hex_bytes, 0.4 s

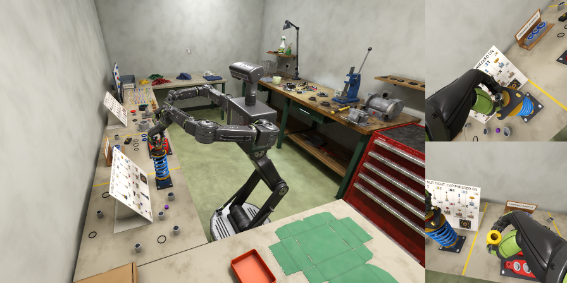R -360 621 1272, 9 87 -49, -99 1 -17, 31, tips 16 22 124, 24 67 125, 6 68 125, -10 43 56, -22 42 51. L -326 626 1025, 0 100 -1, 100 0 10, 18, tips 15 -27 125, 24 -59 125, 6 -61 125, -10 -41 66, -21 -39 60. Base. Camera 929, 0 51 86, 100 0 0

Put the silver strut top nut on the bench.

8047FE800800800800D437EB7FE8018008008008008008008008008008008008007F78037F0804805647FE08097C07E97FD8207F97F582E7EE8018017C28057FC7D6800800800
